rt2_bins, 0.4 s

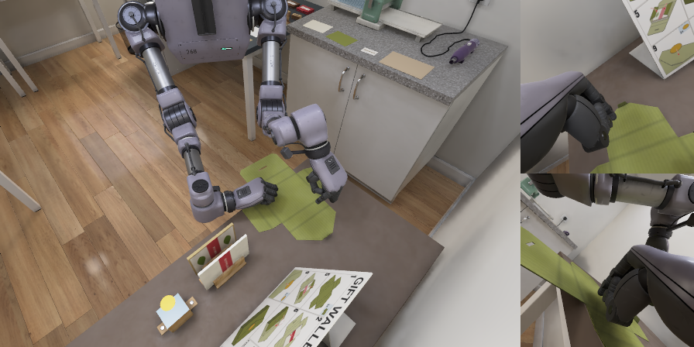R 562 152 23, -4 76 -64, -21 62 75, 0, tips 21 44 80, 20 43 123, 5 43 74, -11 40 66, -27 38 60. L 651 262 109, 0 -8 -100, -83 -55 4, 0, tips 21 -44 80, 20 -47 125, 5 -43 74, -11 -40 66, -27 -38 60. Base. Camera 1060 54 765, -62 7 -78, 13 99 -2

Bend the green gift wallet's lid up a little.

0 126 123 138 127 128 128 255 128 128 128 128 130 129 128 128 128 128 128 128 128 128 128 125 130 137 130 126 130 255 128 128 128 128 128 128 128 128 128 128 128 128 128 128 128 128 128 128
